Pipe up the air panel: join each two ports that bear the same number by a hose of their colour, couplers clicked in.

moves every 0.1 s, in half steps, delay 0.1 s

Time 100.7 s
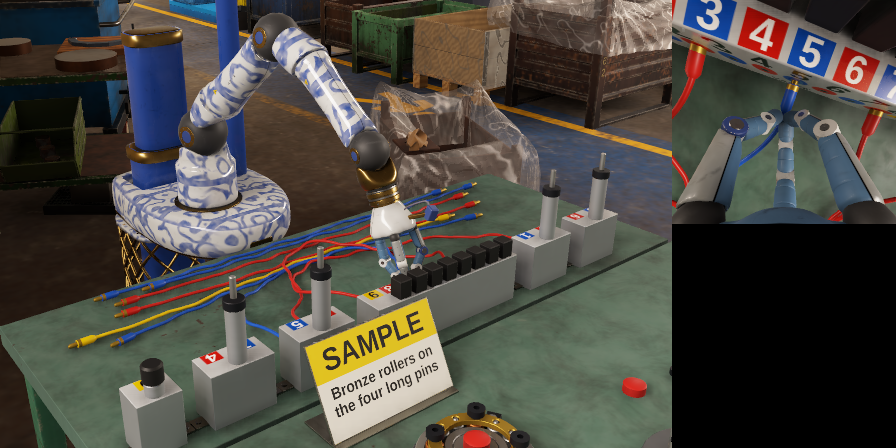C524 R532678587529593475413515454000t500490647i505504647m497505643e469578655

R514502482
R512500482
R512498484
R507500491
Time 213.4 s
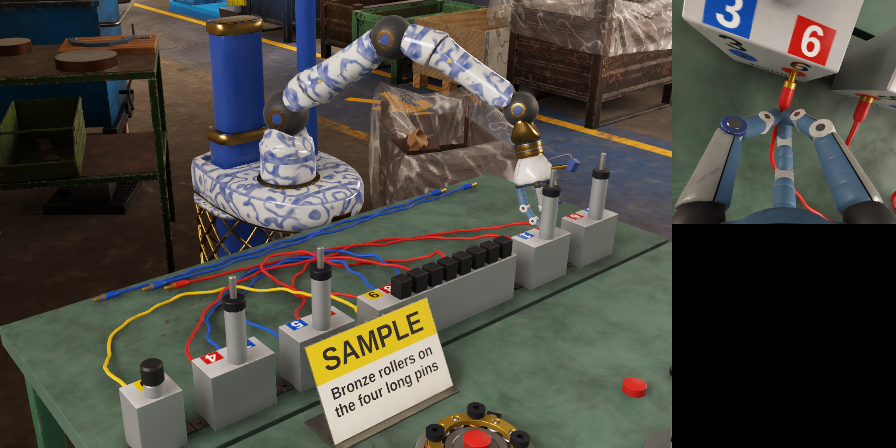C524 R610677649522593472410508457000t500488647i505501647m496503648e530587701

Rt500534474i459479453m539476454
Rt500537470i456477446m542475447
Rt500540465i454476438m543474439
Rt500541463i454476434m544474435
R505498493
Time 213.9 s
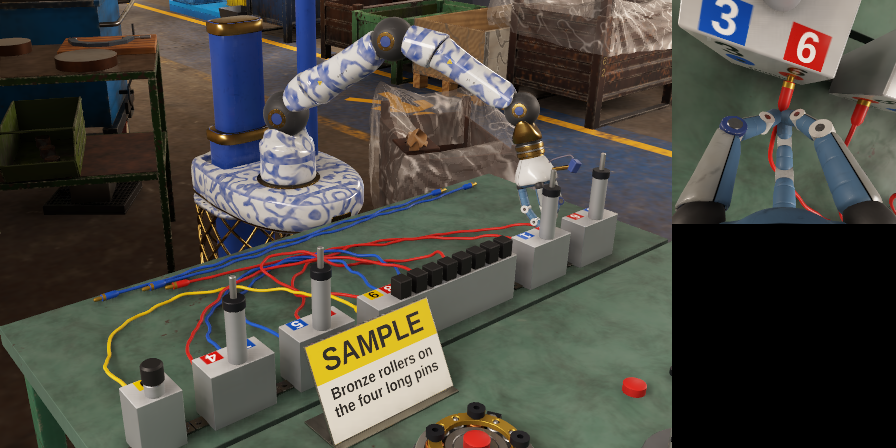C524 R610677648522593472410508458000t500489646i505500647m496503647e530588701

R510498486
R513500478i454476435
R516502471
R516500473t500540464m544473436
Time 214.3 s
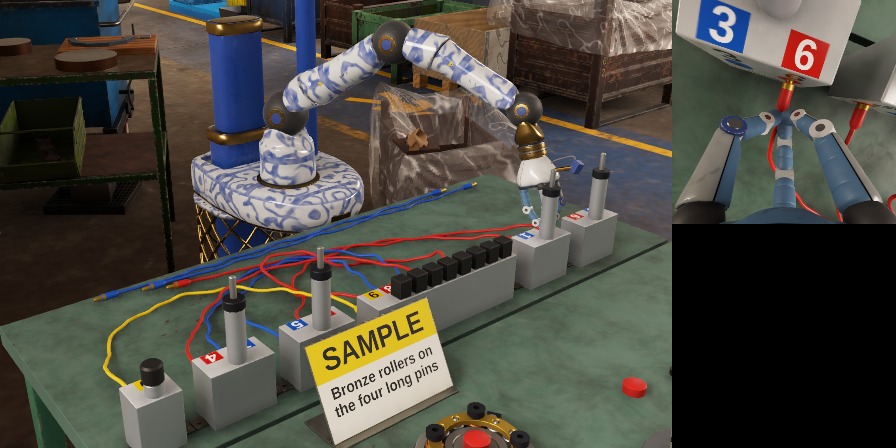C524 R611677647521594472410508457000t500489646i505500647m496504647e531589700

R513500478
R513500478
R511498478
R506498487t500539465
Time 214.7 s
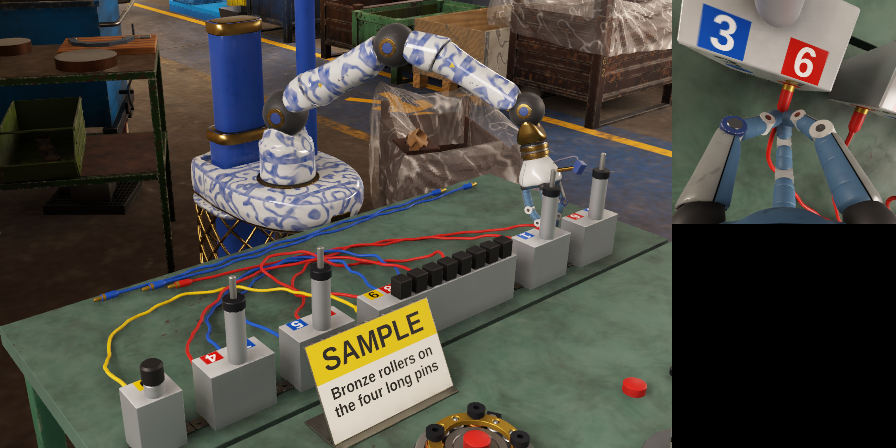C524 R612677646521594473410508457000t500490645i504501647m495503647e531591699

R500500498
R496500503
R497500507
R497498505
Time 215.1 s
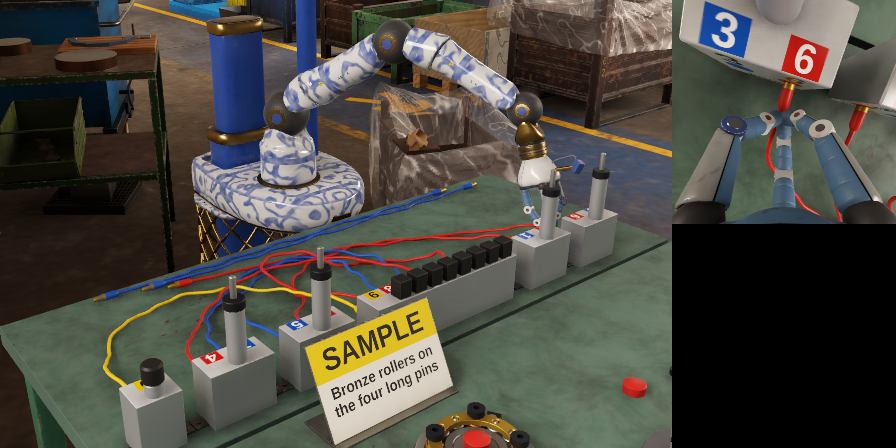C524 R611677647522593472410508457000t500490645i504500647m495503647e531589700

R496498503t500538466i455476437m544475437
Rt500538467i456476439m544475439
Rt500539465i455476435m545474435
Ri455476436m545474436
Rt500533474i460479451m540477451
Rt500514491i482491482m519489482
Rt500495500i507506498m494504497
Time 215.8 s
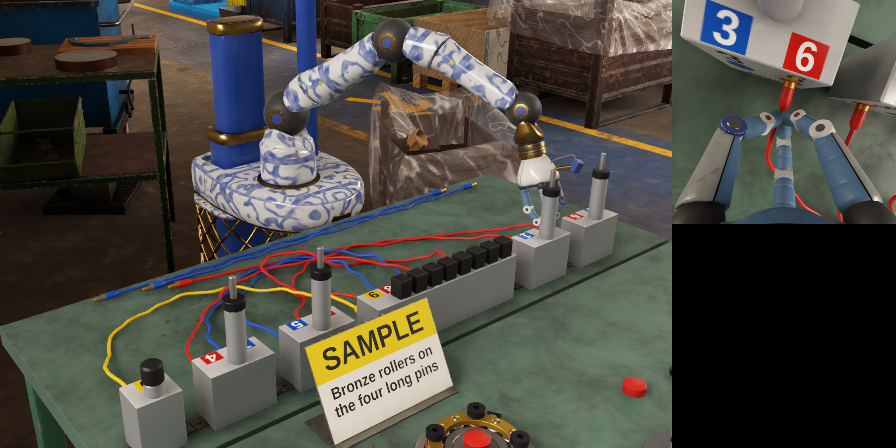C524 R611677647522593471410508458000t500490645i504501647m495503647e530588700

Rt500490501i513509500m487507499
Rt500489502i514512502m485507501
Ri509507502
Rt500498501i503502501m496502501
